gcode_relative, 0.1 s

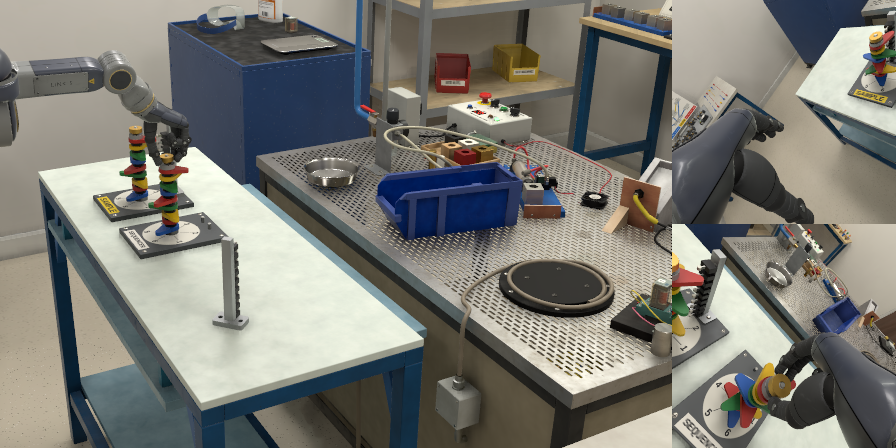R 542 -433 189, 0 0 -100, 67 -75 0, 27, tips 15 27 125, 24 69 126, 6 69 125, -10 40 67, -21 39 59. L 492 -50 341, 0 0 -100, -100 0 0, 96, tips 15 12 123, 21 -106 124, 4 -106 125, -13 -107 122, -28 -104 102. Base. Camera -1335 -691 886, 91 -5 -41, -5 -100 2

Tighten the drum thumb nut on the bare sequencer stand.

T1 G91 G1 X-0.2 Y0.4 Z0.7 A0.2 B0.1 C-5.7 S9.9
T1 M100 (thumb) 0.8 5.6 -0.9
T1 M100 (index) 0.3 -2.5 0.0
T1 M100 (middle) 0.0 -2.5 -0.1
T1 M100 (ring) 0.0 0.0 -2.0
T1 M100 (little) -0.3 1.0 -2.1
